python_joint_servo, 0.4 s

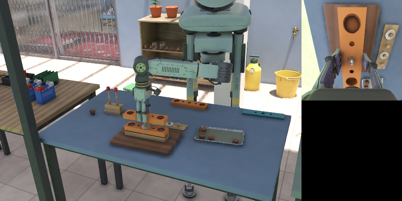R joints -14 106 81 89 -107 -99 24, 674 -289 134, 0 1 -100, -98 21 1, 52. Torso joints 589. Base. Camera 1984 62 826, -88 -22 -42, -21 98 -6
arm.servo_j([-0.243, 1.859, 1.415, 1.560, -1.863, -1.730, 0.425])
arm.gripper.move(0.052)
torso.move(0.589)
base.move(0.000, 0.000, 0.000)

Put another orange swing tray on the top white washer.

arm.servo_j([-0.255, 1.806, 1.446, 1.606, -1.813, -1.685, 0.408])
arm.gripper.move(0.064)
